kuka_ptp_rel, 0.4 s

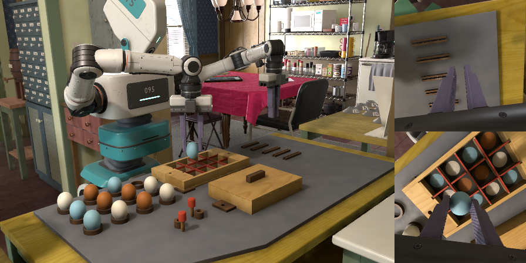R joints 124 23 -112 91 -59 83 -69, 458 -93 113, -1 -1 -100, 77 64 -1, 38. L joints 121 58 -105 89 106 -101 26, 471 360 138, 0 0 -100, 9 100 0, 16. Torso joints 284. Base. Camera 1308 -964 494, -66 70 -26, 73 68 -3

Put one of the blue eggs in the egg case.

R: PTP_REL {A1 -5.29, A2 -17.39, A3 1.77, A4 -21.82, A5 1.63, A6 2.64, A7 -2.79}
R: GRIP(36.4)
L: PTP_REL {A1 0.10, A2 -0.08, A3 0.04, A4 -0.14, A5 0.06, A6 -0.15, A7 -0.04}
SET_torso({t1 -1.2})
